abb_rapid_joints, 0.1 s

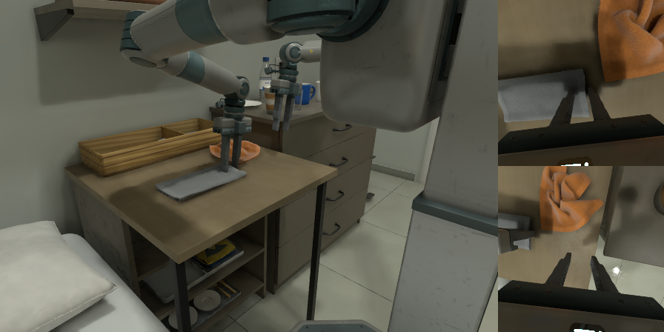R joints 71 59 -82 116 -97 79 -124, 521 -285 872, 0 17 -98, 0 -98 -17, 49. L joints 84 2 -113 87 83 -74 88, 544 -49 776, 0 13 -99, 0 -99 -13, 35. Torso joints 715. Base. Camera -176 597 1160, 65 -67 -37, -72 -70 -1
T_ROB_R: MoveAbsJ [70.9,59.2,-81.7,116.2,-97.0,78.5,-124.1], vmax, fine, tool0;
T_ROB_R: g_MoveTo 48.8;
T_ROB_L: MoveAbsJ [83.5,2.1,-112.7,87.3,83.5,-74.5,88.1], vmax, fine, tool0;
T_ROB_L: g_MoveTo 34.8;
Set_torso [715.4];
Set_base [0.0,0.0,0.0];

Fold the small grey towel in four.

T_ROB_L: MoveAbsJ [83.6,1.6,-113.2,86.8,83.8,-75.5,88.1], vmax, fine, tool0;
T_ROB_L: g_MoveTo 30.8;
Set_base [0.1,0.1,0.0];
